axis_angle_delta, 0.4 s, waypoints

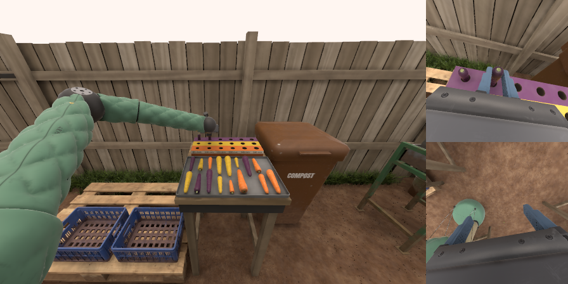R 426 -606 294, 0 0 -100, 0 -100 0, 110. L 1017 228 115, 83 16 -54, 19 -98 0, 22. Base. Head 12 27. Camera 149 17 498, 87 19 -46, 21 -98 0

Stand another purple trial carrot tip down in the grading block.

right position: -0.1 0.0 0.0; rotation: -0.54 -0.84 0.00 0.1
left position: 0.0 0.0 -1.9; rotation: 0.00 0.96 0.29 0.4; gripper: 3.7
base: 0.0 0.0 0.0
head: -0.6 0.1
